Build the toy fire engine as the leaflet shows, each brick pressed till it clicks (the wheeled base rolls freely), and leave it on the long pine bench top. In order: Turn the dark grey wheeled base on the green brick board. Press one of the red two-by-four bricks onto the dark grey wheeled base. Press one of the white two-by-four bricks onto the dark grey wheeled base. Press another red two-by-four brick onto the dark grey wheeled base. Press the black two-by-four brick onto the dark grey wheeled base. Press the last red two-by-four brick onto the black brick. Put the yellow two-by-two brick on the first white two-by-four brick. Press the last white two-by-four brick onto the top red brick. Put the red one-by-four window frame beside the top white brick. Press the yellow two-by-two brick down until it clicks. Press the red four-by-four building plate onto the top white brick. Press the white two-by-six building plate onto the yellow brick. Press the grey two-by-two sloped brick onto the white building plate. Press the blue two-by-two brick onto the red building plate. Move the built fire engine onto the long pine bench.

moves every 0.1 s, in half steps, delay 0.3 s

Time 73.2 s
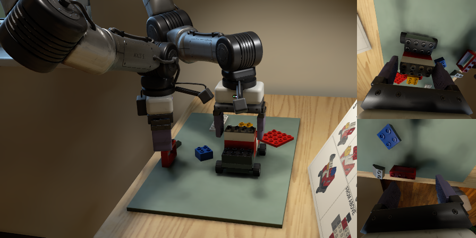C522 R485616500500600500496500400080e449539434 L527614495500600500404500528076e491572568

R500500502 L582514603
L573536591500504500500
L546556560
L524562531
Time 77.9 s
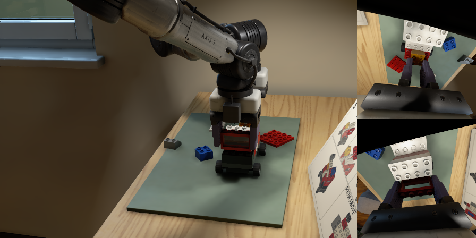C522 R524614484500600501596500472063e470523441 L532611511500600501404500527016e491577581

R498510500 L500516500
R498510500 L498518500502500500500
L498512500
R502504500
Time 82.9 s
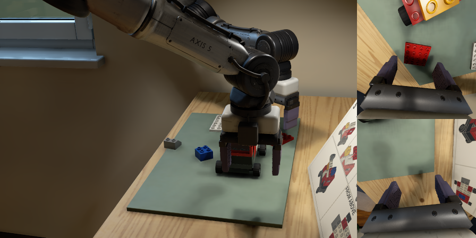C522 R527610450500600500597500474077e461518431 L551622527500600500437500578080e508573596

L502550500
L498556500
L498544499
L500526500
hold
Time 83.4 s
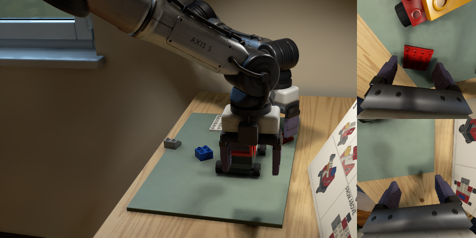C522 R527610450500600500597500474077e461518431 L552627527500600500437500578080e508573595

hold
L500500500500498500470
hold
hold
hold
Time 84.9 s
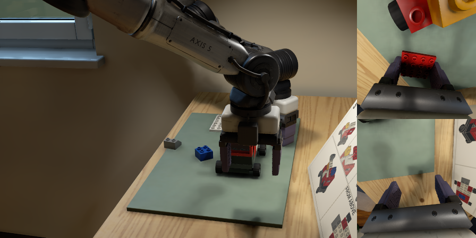C522 R527610450500600500597500474077e461518431 L552633527500600500436500577063e507573594

L500470500
L500436500
L499402494e506498509
L490390484500498500500
L470402456500482500500
L451428428500464502500
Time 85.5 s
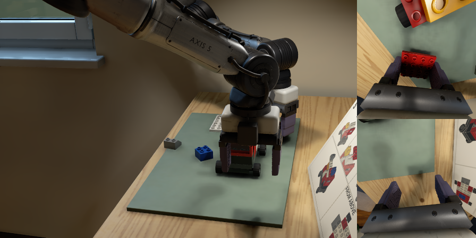C522 R527610450500600500597500474077e461518431 L551624527500600500436500577063e507573596

L433462406500454502500
L426486397500452500500
L426500395500454500500
L431504400500458500500
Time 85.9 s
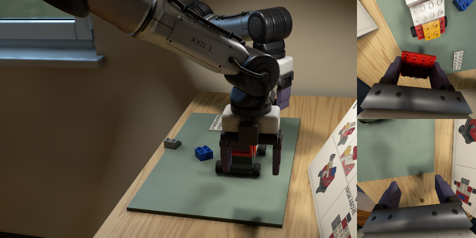C522 R527610450500600500597500474077e461518431 L544606517500600499424500565063e506573590

L444508419500464500500
L461512446500470500500
L481510474500482500500
hold
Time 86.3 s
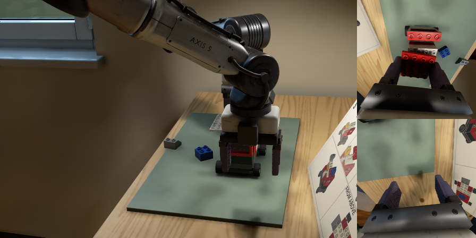C522 R527610450500600500597500474077e461518431 L529606495500600500407500538063e496572571

hold
hold
L500506502
L500510502
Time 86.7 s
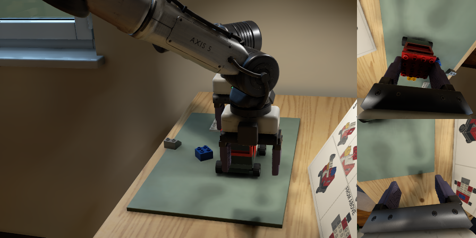C522 R527610450500600500597500474077e461518431 L525608490500600500404500527063e492570564

L502512501
L502508501
hold
L500502500
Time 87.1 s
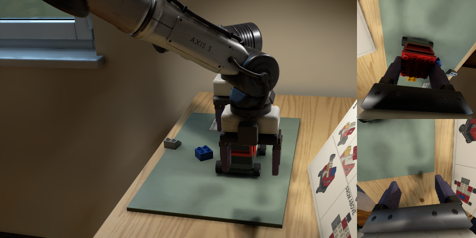C522 R527610450500600500597500474077e461518431 L526609491500600500404500528063e492570565

hold
hold
hold
L499502502
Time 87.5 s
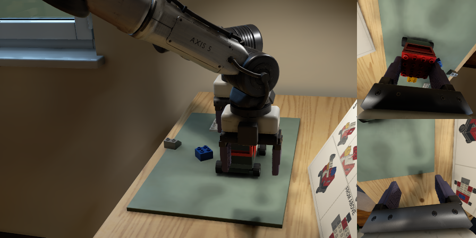C522 R527610450500600500597500474077e461518431 L526609491499600500404500528063e492570565

hold
L498502500
hold
hold
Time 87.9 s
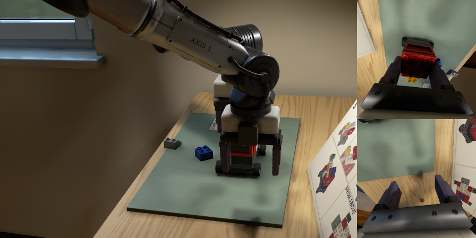C522 R527610450500600500597500474077e461518431 L526610491500600500404500528063e492570565

hold
hold
L500504502
L500508502
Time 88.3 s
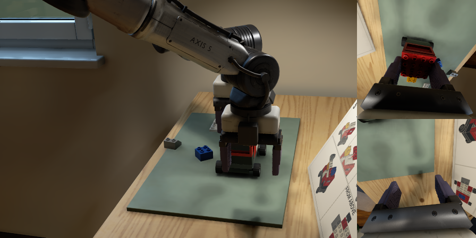C522 R527610450500600500597500474077e461518431 L526610491500600500404500528063e492570565

L500510502
L501512504
hold
hold
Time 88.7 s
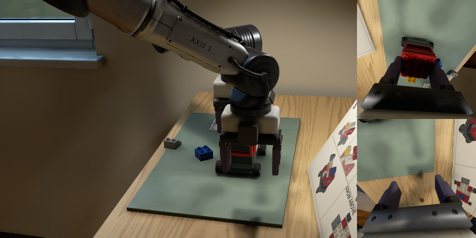C522 R527610450500600500597500474077e461518431 L526610491500600500404500528063e492570565

L500508502
L500504502500498500514
L500504500
hold
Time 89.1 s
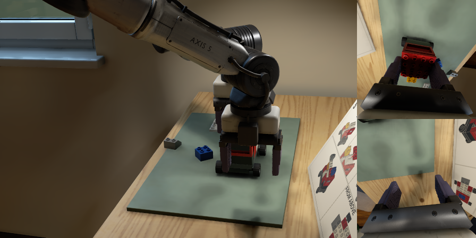C522 R527610450500600500597500474077e461518431 L526610491500600500404500528063e492570565

hold
hold
hold
hold
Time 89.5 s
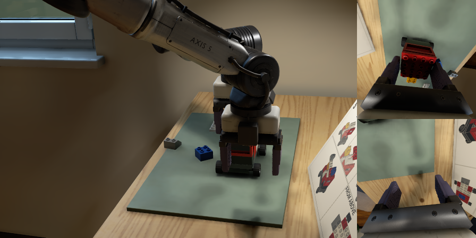C522 R527610450500600500597500474077e461518431 L526610491500600500404500527074e492570565

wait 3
L500496500
L500478500
L500462502
L503472503500502500500
L503492505502502500500e496500501
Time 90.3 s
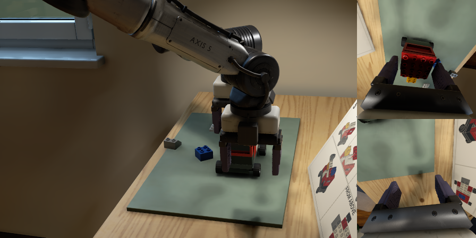C522 R527610450500600500597500474077e461518431 L526609491500600500404500527077e492570565

L501502506
hold
hold
L500500500500500500461
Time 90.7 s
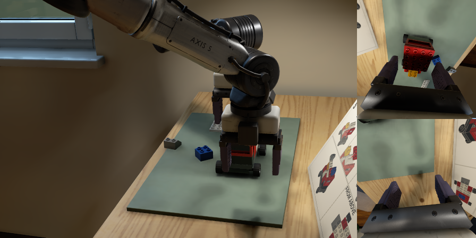C522 R527610450500600500597500474077e461518431 L526605492500600500404500528077e492570565

hold
hold
hold
hold
hold
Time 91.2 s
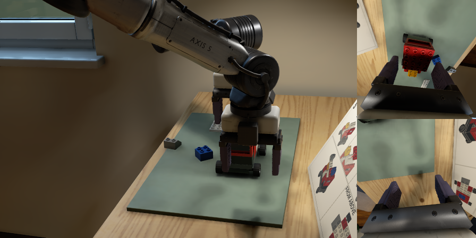C522 R527610450500600500597500474077e461518431 L526605492500600500404500528071e492570565

hold
hold
hold
hold
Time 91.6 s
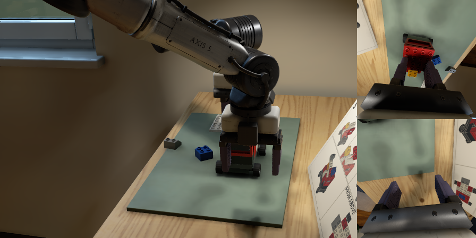C522 R527610450500600500597500474077e461518431 L526605492500600500404500528038e492570565

L500506500
L500512500
L500512500
L500510500
L500508500
L500510502
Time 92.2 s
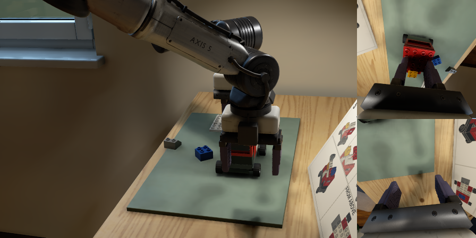C522 R527610450500600500597500474077e461518431 L526606492500600500404500528038e492570565

L501514504
L501518506
L501522506
L502526508
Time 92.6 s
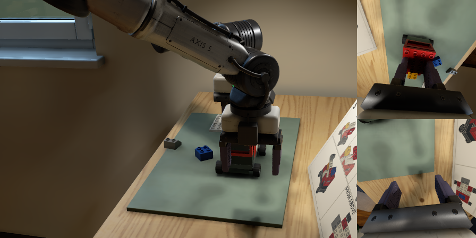C522 R527610450500600500597500474077e461518431 L526607491500600500404500528038e491570565

L502528510504500499500
L503532512
L503536512
L503540512
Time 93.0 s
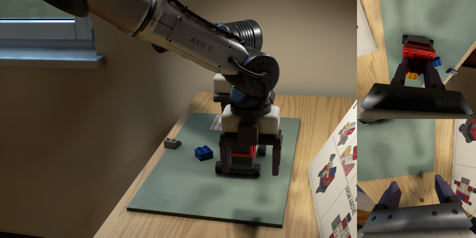C522 R527610450500600500597500474077e461518431 L526607491500600500404500528038e491570565

hold
hold
L502516508
L501496504500500500500
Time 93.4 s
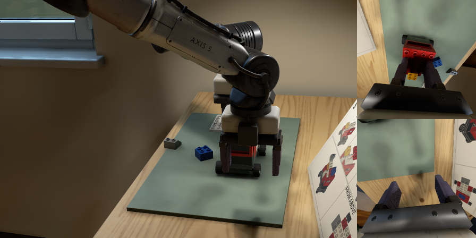C522 R527610450500600500597500474077e461518431 L526608491500600500404500528038e491570565

L500472500
L500448498
R500498498 L501440498
L502448500500498500510
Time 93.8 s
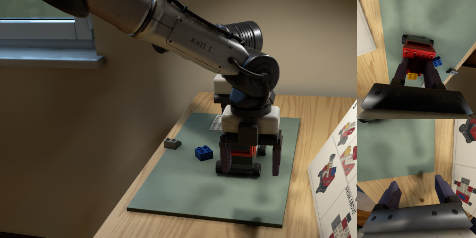C522 R527610450500600500597500474077e461519431 L526608492500600501404500528038e492571565

L500468500e512494499
L498488500500500500500
hold
L500502500
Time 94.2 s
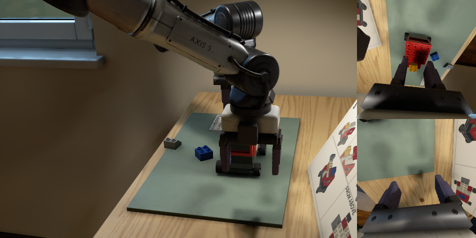C522 R527610450500600500597500474077e461518431 L526597492500600500404500527038e493569564

hold
hold
hold
L497512530
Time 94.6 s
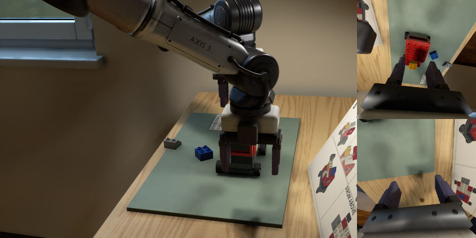C522 R526610450500600500597500474077e461518431 L526595492500600500404500527048e494569564

L493526562
L489540594
L486546609
L488550616
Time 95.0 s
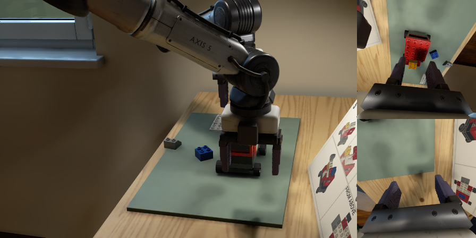C522 R527610449500600500597500474077e461518431 L526597495500600500404500527048e494570566

L487550619
L487550619
L486550617
L486550617
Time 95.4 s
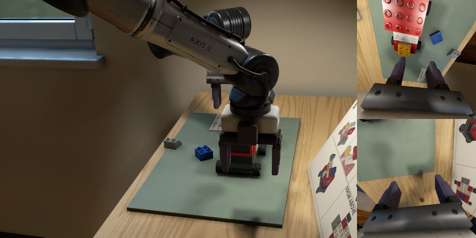C522 R526610450500600500597500474077e461518431 L523606518500600500404500527048e489579586

L487548613
L489538596e466498587
L493528568
L496516534
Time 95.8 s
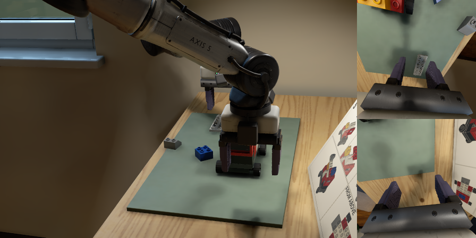C522 R526610450500600500597500474077e461518431 L521617543500600500404500527048e482583610

hold
hold
hold
L500526500
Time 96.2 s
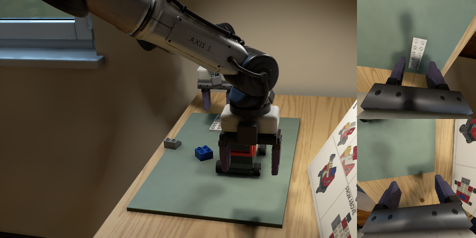C522 R526610450500600500597500474077e461518431 L519622555500600500404500527048e477583624

L500550502
L500556502
L500544500
L500524500
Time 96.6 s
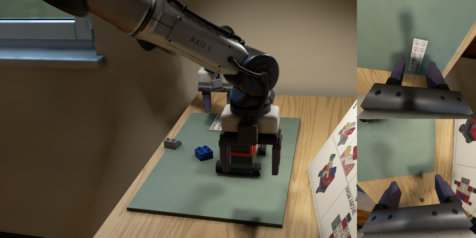C522 R526610450500600500597500474077e461518431 L520625555500600500404500527048e477583624

L500508500
hold
L500500500500500500470
hold
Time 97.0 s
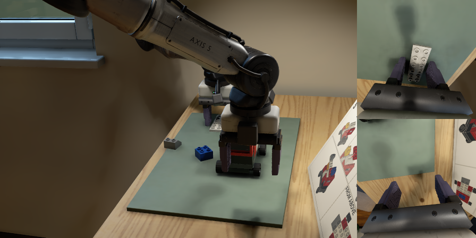C522 R526610450500600500597500474077e461518431 L520633555500600500404500527048e476583624

hold
hold
hold
hold
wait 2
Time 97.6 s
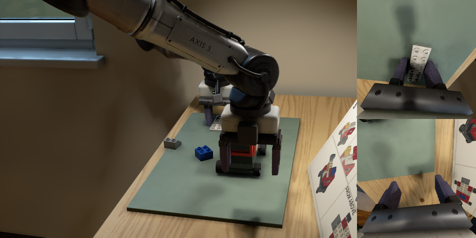C522 R526610450500600500597500474077e461518431 L520633555500600500404500527037e476583624

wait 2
L505476486
L511452468
L520440433
L525442405
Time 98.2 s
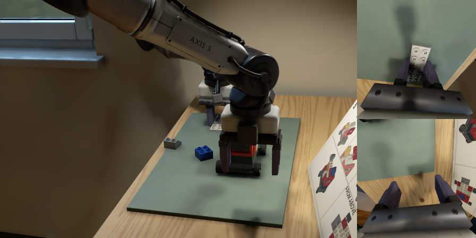C522 R526610450500600500597500474077e461518431 L520633555500600500404500527031e476583624

L530444389
L531446387e540488389
L531446389
L529446394
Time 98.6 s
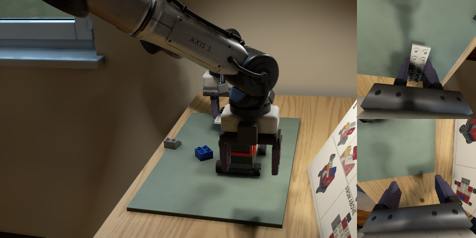C522 R526610450500600500597500474077e461518431 L523622543500600500404500527031e482583613

L523454412
L517468436
L508484467
hold
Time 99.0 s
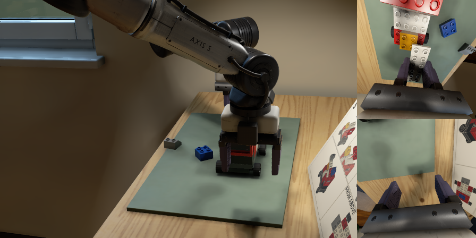C522 R526610450500600500597500474077e461518431 L529612522500600500404500527031e491579590

hold
hold
L502514500
L502526500
